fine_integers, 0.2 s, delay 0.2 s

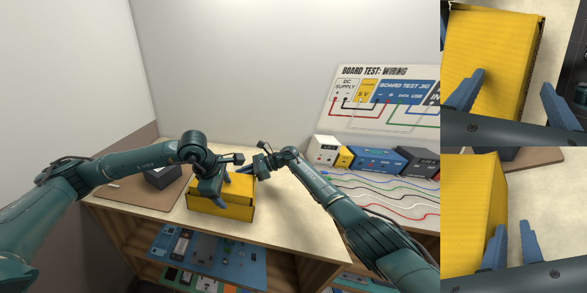R 588 44 60, -8 86 -50, 100 9 -1, 18. L 436 73 109, 27 -31 -91, -96 0 -28, 75. Base. Camera 117 19 469, 84 18 -51, 21 -98 0
58831,4392,5951,-15064,-16361,-8615,1822,43615,7346,10949,21073,-22023,6555,7517,0,0,0

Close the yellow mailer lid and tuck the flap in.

58851,4376,5973,-15062,-16356,-8624,1822,43136,7358,9270,20890,-21521,5393,7481,-14,-5,0
